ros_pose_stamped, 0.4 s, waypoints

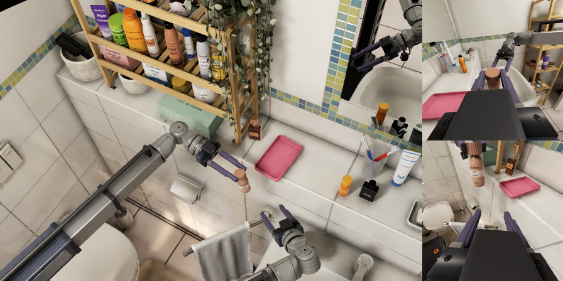R 704 -340 52, 53 70 -49, 80 -60 0, 54. L 734 -204 141, -11 -99 -12, -99 11 0, 34. Camera 153 -597 1393, 43 35 -83, 52 -85 -9
right_pose: {position: {x: 0.7038, y: -0.3402, z: 0.0518}, orientation: {x: -0.773, y: -0.385, z: -0.452, w: 0.225}}
right_gripper: {position: 0.0536}
left_pose: {position: {x: 0.7339, y: -0.2044, z: 0.1410}, orientation: {x: 0.496, y: -0.558, z: 0.443, w: 0.495}}
left_gripper: {position: 0.0335}

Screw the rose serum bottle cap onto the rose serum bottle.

right_pose: {position: {x: 0.7432, y: -0.3880, z: 0.0665}, orientation: {x: -0.819, y: -0.200, z: -0.522, w: 0.127}}
left_pose: {position: {x: 0.8002, y: -0.1709, z: 0.1467}, orientation: {x: 0.607, y: -0.425, z: 0.550, w: 0.386}}
left_gripper: {position: 0.0178}
